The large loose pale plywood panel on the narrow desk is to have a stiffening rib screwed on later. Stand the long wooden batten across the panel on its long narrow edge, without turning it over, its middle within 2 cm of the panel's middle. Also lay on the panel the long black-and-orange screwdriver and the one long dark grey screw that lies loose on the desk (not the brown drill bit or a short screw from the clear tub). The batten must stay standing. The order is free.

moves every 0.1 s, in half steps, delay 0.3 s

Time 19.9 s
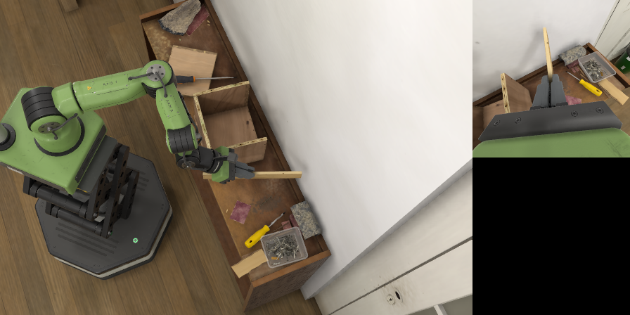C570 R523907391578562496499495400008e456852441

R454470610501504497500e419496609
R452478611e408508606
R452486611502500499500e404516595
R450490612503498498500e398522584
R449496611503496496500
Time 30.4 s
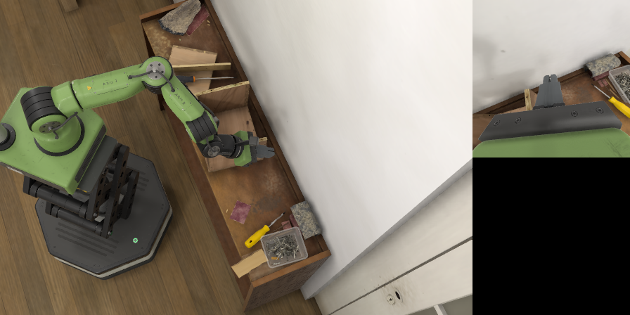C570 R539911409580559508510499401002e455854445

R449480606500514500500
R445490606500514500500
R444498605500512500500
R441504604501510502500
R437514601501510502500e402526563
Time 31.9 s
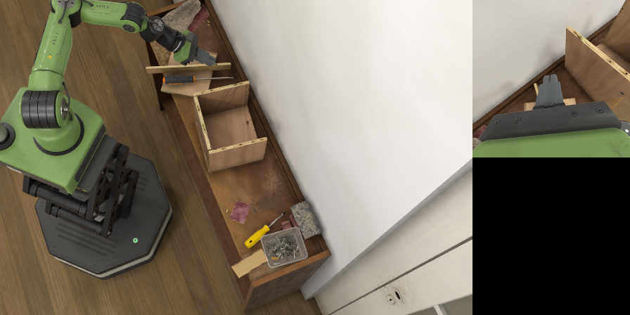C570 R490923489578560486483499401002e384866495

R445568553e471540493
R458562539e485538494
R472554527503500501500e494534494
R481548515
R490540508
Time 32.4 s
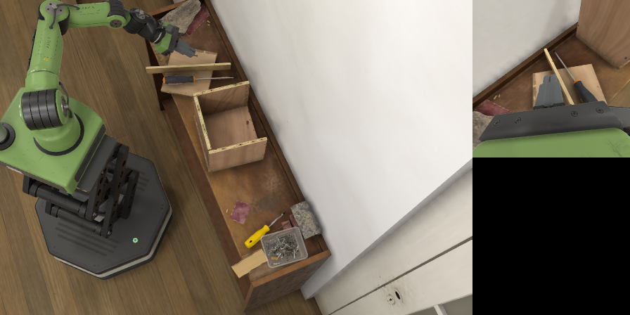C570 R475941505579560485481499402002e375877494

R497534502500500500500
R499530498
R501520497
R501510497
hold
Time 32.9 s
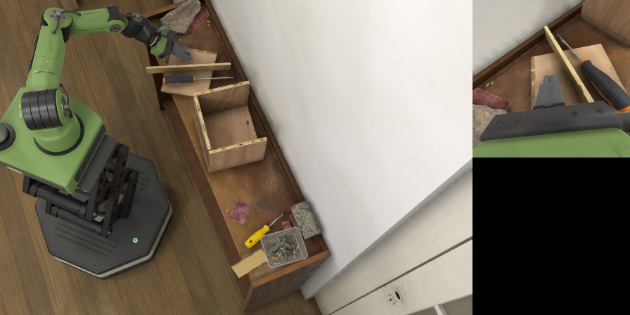C570 R472952508579560485481500402002e375884493

hold
R501500497501500502515
hold
hold
R502498499
hold
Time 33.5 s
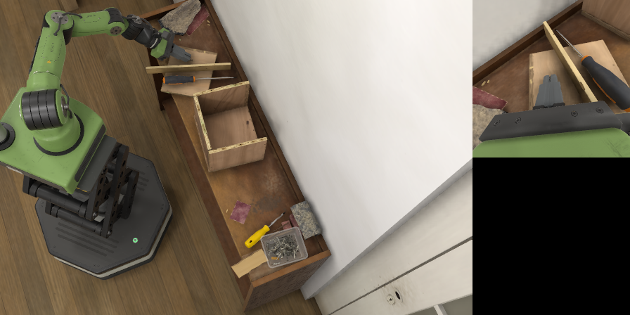C570 R472954507579560485481500402006e376885492

hold
R501488497
R501468497
R495442498500500500521
R485420502
R474414503500500500540
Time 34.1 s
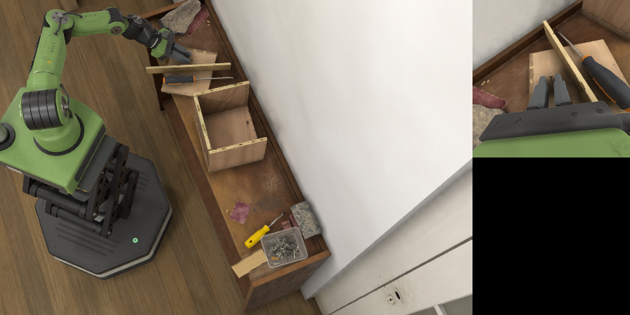C570 R472952508579560485481500402017e375883493

R472420504500502500535
R476436502500502500531
R484454500
R491472500
hold
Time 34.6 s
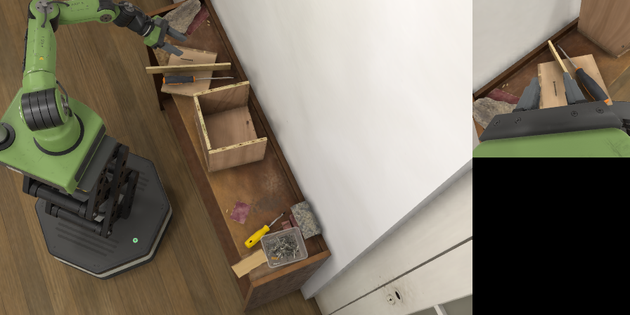C570 R466932509579560485481501402061e366869494

hold
hold
hold
hold
R502498495
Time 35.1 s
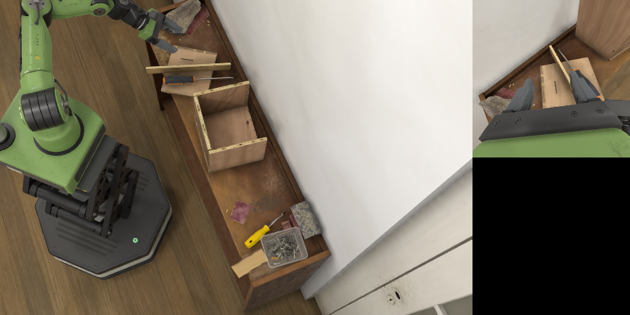C570 R465928509579560485481500402070e365866494

R503498494
hold
hold
hold
hold
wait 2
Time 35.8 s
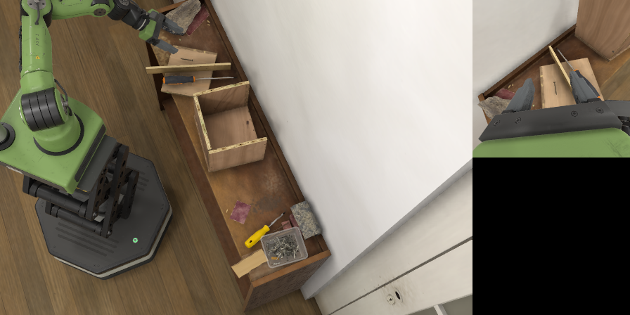C570 R465928509579560485481500402070e365866494

hold
hold
hold
hold
hold
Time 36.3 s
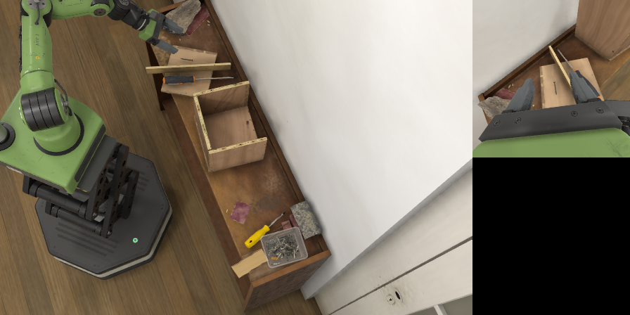C570 R465928509579560485481500402070e365866494

done
